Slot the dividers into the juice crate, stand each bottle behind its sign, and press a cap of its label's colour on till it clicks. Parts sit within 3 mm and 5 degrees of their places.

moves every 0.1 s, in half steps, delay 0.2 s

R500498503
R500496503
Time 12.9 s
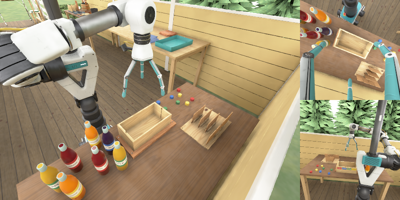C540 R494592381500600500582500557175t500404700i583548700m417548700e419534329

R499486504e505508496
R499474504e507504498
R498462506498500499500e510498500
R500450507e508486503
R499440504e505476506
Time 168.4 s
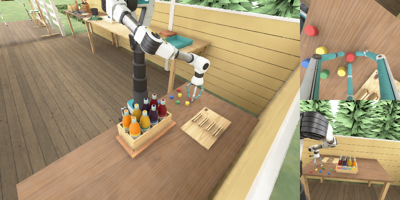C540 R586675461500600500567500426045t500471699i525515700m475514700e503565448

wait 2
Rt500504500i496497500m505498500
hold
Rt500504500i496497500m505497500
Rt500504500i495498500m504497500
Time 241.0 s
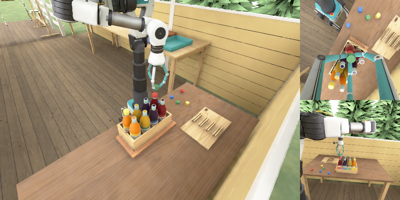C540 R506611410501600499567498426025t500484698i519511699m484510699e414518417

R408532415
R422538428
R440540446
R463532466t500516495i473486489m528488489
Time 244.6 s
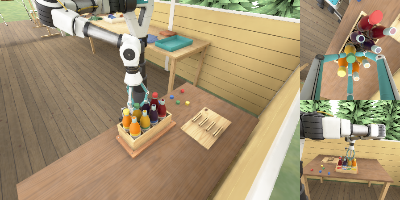C540 R483626388502600497567496426035t500478699i523514699m480512699e400525422

R500486503m499500500
R503474502502500501500
R507464500505500504500
R510462500506500505500
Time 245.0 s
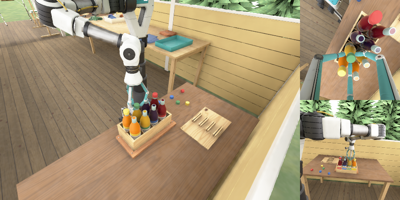C540 R483625388502600497567496426038t500475699i522513699m478513699e400524422

hold
hold
R500494503502500501500
hold
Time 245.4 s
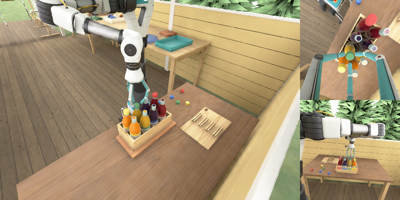C540 R484620387501600500567499426038t500475700i522513699m478513699e402523421

hold
Rt500506501i494497501m506496501
Ri495497501
Rt500507501i494496501m506496501
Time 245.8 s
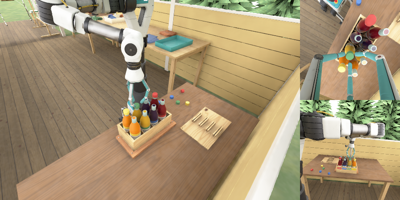C540 R484620387500600500567500426037t500475700i522513699m478513699e402523421

Rt500509499i493496500m508496499
Rt500508499i493495499m507496499
hold
hold
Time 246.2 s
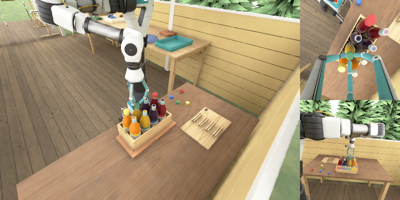C540 R484620387500600500567500426016t500486700i513508700m488507700e402523421

Ri499500500
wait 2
R500504503
R500512503
R500520503
R500524503
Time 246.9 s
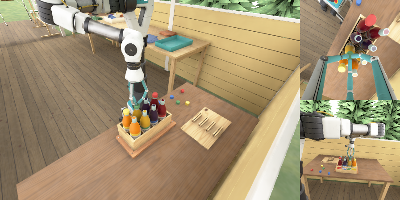C540 R484620387500600500567500426009t500489700i510506699m491505699e402523421

R500530503m499501501e505504496
R500536503m498502502
R499536502t500500501i500501502m497503502
Ri499501502m497503503
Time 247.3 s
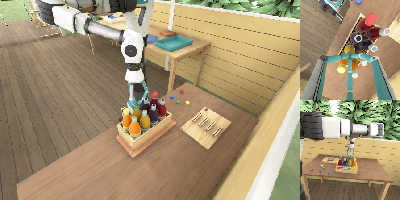C540 R484621387500600499567499426008t500489699i509505699m491505699e403523421

R498524503m497504503
R498512503i499500501
R498502503
R498492503m499501500
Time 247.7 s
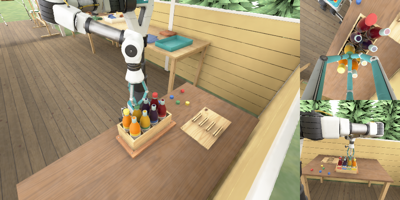C540 R484621387500600499567499426008t500489699i509505699m491504699e403523421

Rm498502500
R499492504m497502500
R501492506m499501500
Rm501500500
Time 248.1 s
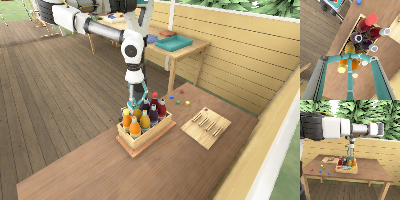C540 R484621387500600500567500426009t500489700i508505700m490506700e402522421

Rm502499500
hold
hold
Rt500498500i503502500m498500500
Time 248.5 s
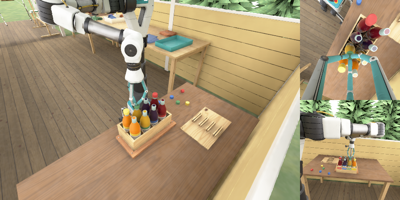C540 R484621387500600500567500426008t500489700i508505700m491506700e402522421

Rt500493500i508504500m493503500
Rt500488500i512507500m489506500
Rt500487500i512507500m488507500
hold
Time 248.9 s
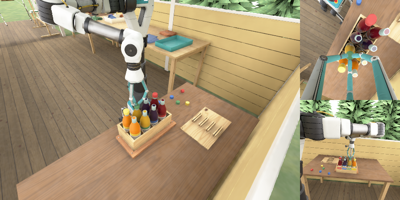C540 R484620387500600500567500426023t500482700i516509700m484509700e402522421

hold
Rm499501500
hold
R500498503
R500504503
R499512504
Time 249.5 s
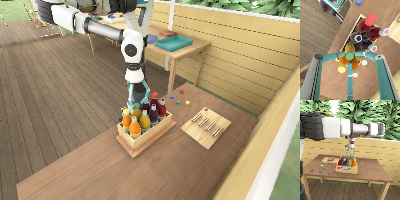C540 R484620387500600500567500426041t500473700i523514700m477513700e402522421

R499518504
R499520504
R499516504
R499512504
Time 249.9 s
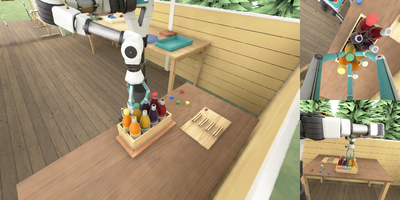C540 R484623388500600500567500426041t500473700i523514700m477513700e402523421

hold
hold
hold
hold
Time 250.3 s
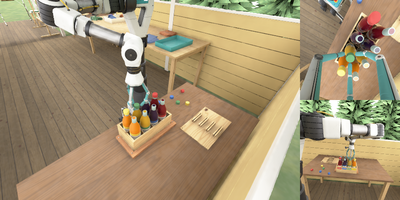C540 R484625388500600500567500426041t500473700i523514700m477513700e402524421

Rt500506500i495497500m505497500
hold
Rt500506500i495497500m505497500
Rt500506500i495497500m505497500
Rt500506500i499500500m505497500
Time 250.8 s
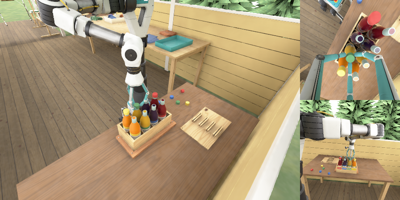C540 R484625388500600500567500426030t500479700i520511700m481511700e402524421

Rt500506498i493496498m507496498
Rt500514494i480489492m518490492
Rt500518493i475485490m523487490
R502496504
R501490506497500498500i476487490
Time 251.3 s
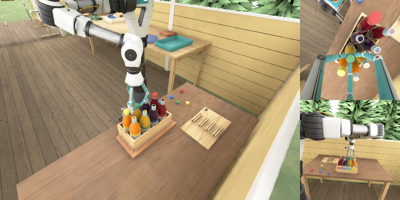C540 R484625388500600500567500426026t500483699i519510700m483509699e402524421

R501488508i475487490
R498488509495500496500m523488491
R500486507t500519493i472484488m526487489
Rt500521492i469482486m529485487
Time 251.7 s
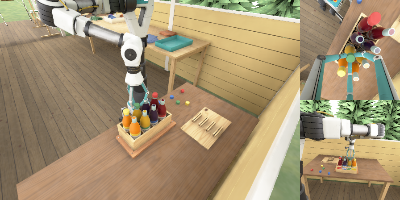C540 R484625388501600499567499426025t500483699i518511700m483509699e402524421

Rt500523492i467481485m532484486
Rt500522492
hold
hold
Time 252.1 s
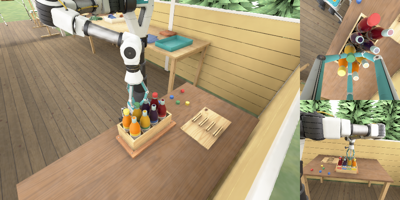C540 R484624388502600498567497426025t500484698i518511700m483509699e400524422

R499496504
R502498504
R502504504
R500506503i466481484m532485486
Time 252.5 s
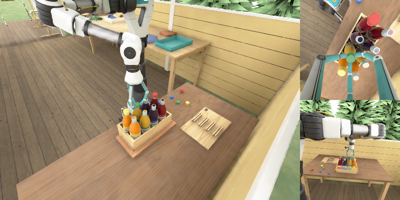C540 R484624388502600498567497426025t500484698i518511700m483509699e400524422

R500506503
hold
Ri467482485
hold
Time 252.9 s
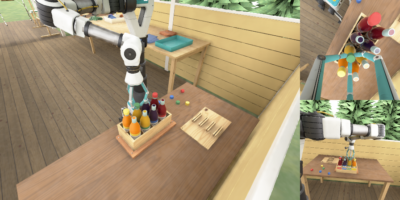C540 R484625388502600498567497426025t500484698i518511700m483509699e401525422

Rm533486485
hold
Rt500511497i483491494m517492494
Rt500499500i499500500m500500501
Ri501500500m499500500
Rt500499500i501500500m499501500
Rt500499500i501501500m499501500
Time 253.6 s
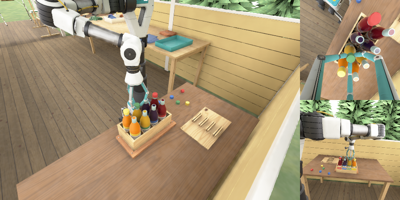C540 R484625388502600498567497426028t500482699i520512700m482510700e401525422

Rt500498500i502501500m498501500
Rt500491500i506504500m494504500
Rt500489501i504502500
Rt500492501
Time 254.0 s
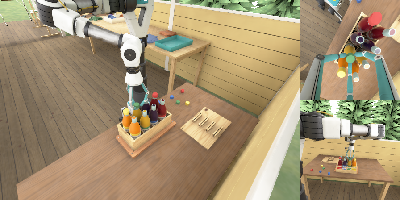C540 R484626388502600498567497426036t500477699i523513700m479512700e401525422

Rt500498501
R499486504t500501500
R499468504
R505454511
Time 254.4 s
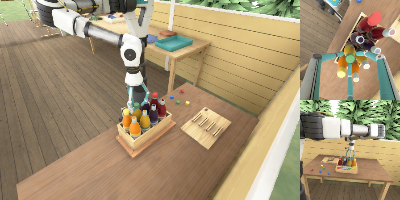C540 R484626388502600498567497426045t500470700i525514700m475515700e401525422

R510452520e495482504
R524458542e503480500
R540464571
R553472596
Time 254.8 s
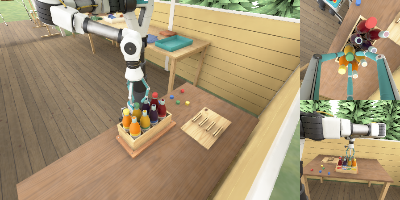C540 R485619391502600498567497426045t500471700i525514700m475515700e400522422

R563480613
R567494621502500501500
R569512622e555502479
R567534618503500502500
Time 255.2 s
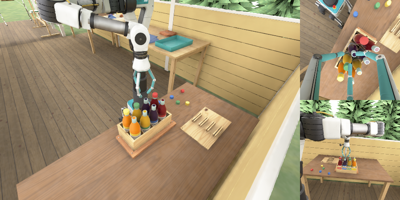C540 R494615407502600498567497426045t500471700i525514700m475515700e405521420

R562554612
R558574604
R551590597
R548600590503500500500e575560488
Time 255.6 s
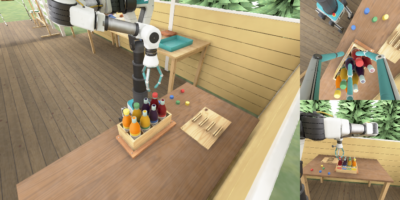C540 R505623426500600499567499426045t500471700i525514700m475515700e418524416

R546606583e575566493
R542610578e576570498
R540614574
R536618566
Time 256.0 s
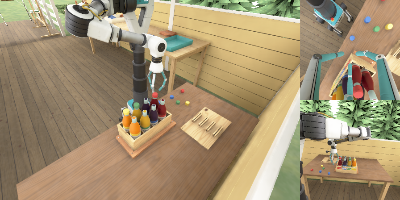C540 R513641440500600500567500426045t500471700i525514700m475515700e432535414

R529620556
R519612541e540574517
R511592525
R505564514
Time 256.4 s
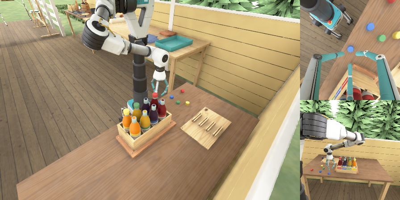C540 R518661449500600500567500426045t500471700i525514700m475515700e442548416

R502534507
R502514504500500500500
hold
hold
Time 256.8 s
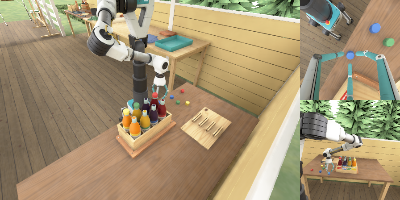C540 R518669450500600500567500426045t500471700i525514700m475515700e445553418

hold
R500510500
R500524500
R500532500
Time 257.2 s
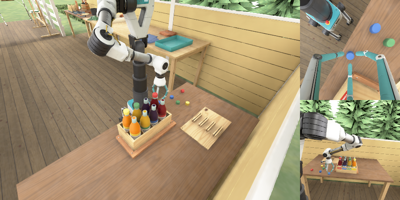C540 R519669450500600500567500426045t500471700i525514700m475515700e445554418

R500530503
R500520503
hold
hold
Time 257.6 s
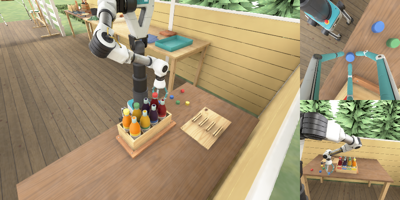C540 R519674450500600500567500426045t500471700i525514700m475515700e446557419

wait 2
Rt500505500i495497500m505497500
hold
Rt500505500i495497500m505497500
Rt500505500i495497500m505497500
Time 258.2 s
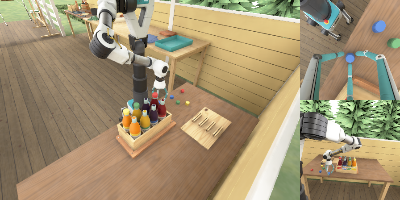C540 R519675450500600500567500426039t500474700i522513700m478513700e446557419

Rt500505500i495497500m505497500
Rt500505500i495497500m505497500
Rt500504499i494496498m505497498
Rt500512496i484491494m515491494
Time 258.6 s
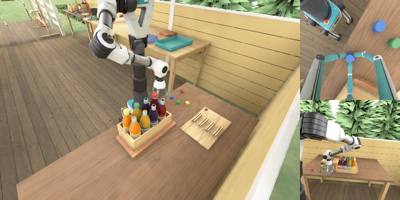C540 R519675450500600500567500426028t500479700i518510700m482510700e446557419

Rt500519493i475486489m524486489
Rt500521492i473485488m526485488
R499486502i474484488m526485489
R499466502t500519493
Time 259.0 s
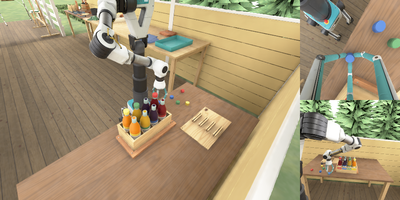C540 R519675450500600500567500426025t500481699i516510700m483510699e446557419

R492436497t500518494e478460486
R484408488e464440481
R473388480e448424479
R461380472e431418482
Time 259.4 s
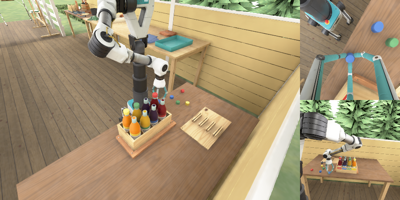C540 R518669450500600500567500426025t500481698i516510700m483510699e443552417

R453380463e422418488
R449382458e413420493
R447384451497500500500e410426501
R446388445e405428507
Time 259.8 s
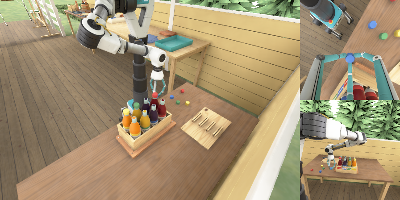C540 R511650444501600500567500426025t500481698i516510700m483510699e431539415

R447394437e403432513
R447402427498500499500e406440520
R454414414e415450522
R460428399
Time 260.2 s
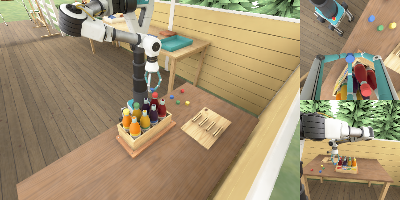C540 R502632434501600499567498426025t500481698i516510700m483510699e416527416

R471442387
R483452381497500500500
R492462390m527485489
R497472406
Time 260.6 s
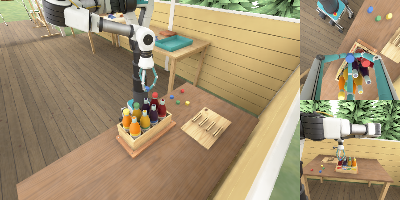C540 R496620417502600499567498426025t500481698i516510700m483510699e407522419

R500488433e500492500
R502512464e504500498
R502522487
R501518498
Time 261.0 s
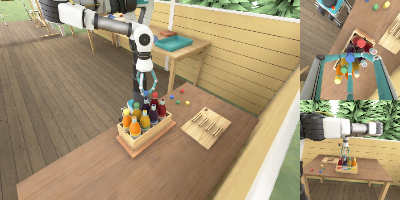C540 R495617402502600498567497426025t500481698i516510700m484510699e407521419

hold
hold
hold
hold
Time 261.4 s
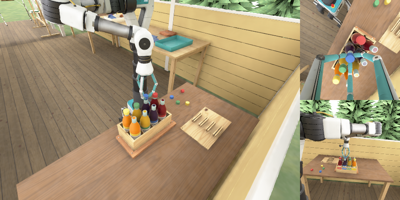C540 R496620400502600498567497426025t500481698i516510700m484510699e408521419

R502500504
R503500502501500498500
R505502504
R505504504
R503508502501500498500
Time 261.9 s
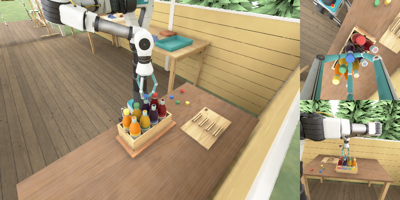C540 R496620401502600498567497426025t500481698i516510700m484510699e408522419

R503512502
R500514503
R500514503
R500514503
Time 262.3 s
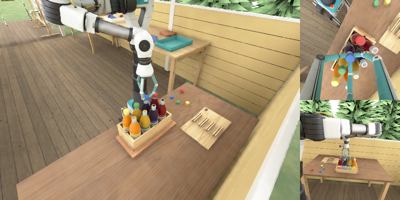C540 R496622401503600499567497426025t500481698i516510700m484510699e408523419

R500514503
R500510503
hold
hold
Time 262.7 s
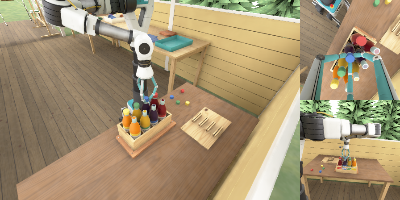C540 R496625401503600499567497426025t500481698i516510700m484510699e409524419

Rt500513496i479488491m521489492
Rt500504499i493496498m507496498
Rt500499500i501500500m499500500
Rt500499500i501501500m499501500
Rt500499500i501501500m499501500
Rt500498500i502501500m499501500
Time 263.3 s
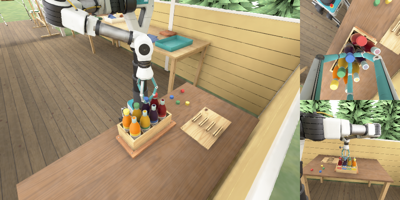C540 R496625400503600498567497426029t500479699i518511700m482511700e409524419

Rt500497500i503501500m497501500
Ri502501500m498501500
Ri502501500m498501500
hold
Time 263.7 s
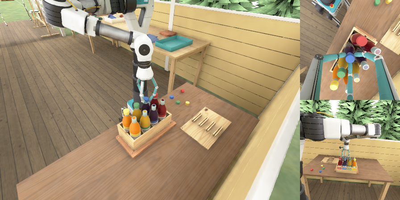C540 R496625400503600499567497426036t500476699i521512700m479512700e409524419

Rt500499501
R500490503m499500500
R500480503
R502468504500500503500
R503462502502500507500
R503470502
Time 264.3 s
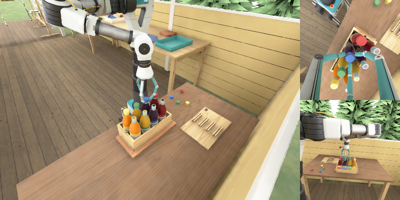C540 R496623400503600499567497426037t500475700i522513700m478513700e408523419

hold
hold
hold
hold
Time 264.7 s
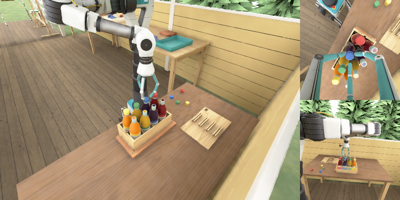C540 R496620400500600500567500426037t500475700i522513700m478513700e410522418

Rt500506501i493496500m507496501
Rm506497501
Rt500507500i493496500m507496500
Rt500509499i493496500m508496499
hold
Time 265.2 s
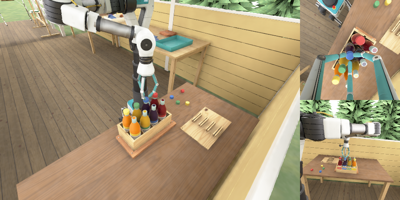C540 R496620400500600500567500426023t500481701i515509700m484509700e410521418

hold
Rm501499500
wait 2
R500504503
R500512503
R500520503
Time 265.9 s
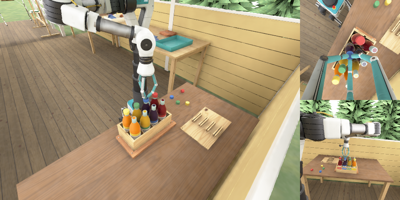C540 R496620400500600500567500426009t500489700i510506700m490506700e410522418

R500524503e501508498
R499530504t500501500i500501500e503508500
R499536504t500502500m501501500
R499536502m501502501
